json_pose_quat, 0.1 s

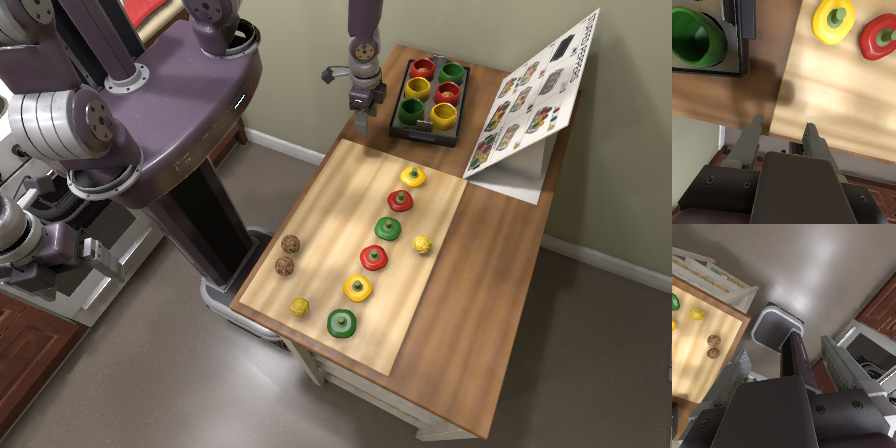R 157 -360 316, 0 -1 -100, -74 -67 0, 94. L 337 290 128, 3 2 -100, 8 -100 -2, 54. Base. Camera 628 -365 846, -27 42 -86, 89 45 -6
{"right": {"position": [0.157, -0.360, 0.316], "rotation": [0.003, 0.914, -0.406, 0.004], "gripper": 0.094}, "left": {"position": [0.337, 0.290, 0.128], "rotation": [0.010, -0.999, -0.041, -0.016], "gripper": 0.054}, "base": [0.000, 0.000, 0.000]}

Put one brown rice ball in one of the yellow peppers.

{"right": {"position": [0.157, -0.361, 0.316], "rotation": [0.002, 0.914, -0.406, 0.004]}, "left": {"position": [0.331, 0.230, 0.128], "rotation": [0.006, -0.999, 0.040, -0.013]}}
